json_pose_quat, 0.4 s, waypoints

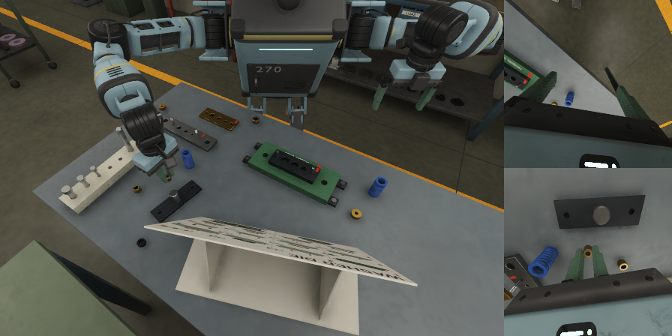R 549 -345 53, 0 0 -100, 86 -51 0, 16. L 386 308 192, 1 0 -100, 0 100 0, 110. Base. Camera 974 -64 650, -61 -4 -79, -5 100 -2
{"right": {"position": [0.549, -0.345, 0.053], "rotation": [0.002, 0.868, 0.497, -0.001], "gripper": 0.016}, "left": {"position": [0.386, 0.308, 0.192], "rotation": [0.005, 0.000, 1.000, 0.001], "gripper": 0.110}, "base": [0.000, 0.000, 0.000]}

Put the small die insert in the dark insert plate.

{"right": {"position": [0.531, -0.183, 0.069], "rotation": [0.001, 0.867, 0.497, -0.003], "gripper": 0.000}}
